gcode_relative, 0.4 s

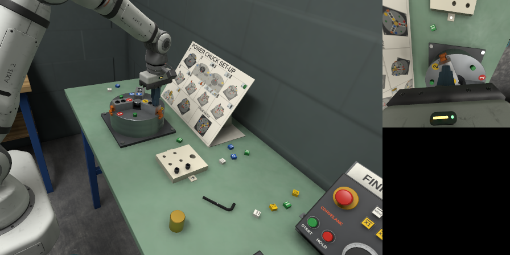R 586 136 997, 1 0 -100, -99 -12 -1, 0. Base. Camera 146 -556 1474, 55 60 -58, 79 -61 12

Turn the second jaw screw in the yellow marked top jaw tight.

G91 G1 X-0.1 Y-0.4 Z-0.1 A0.3 B0.0 C-50.9 S0.3
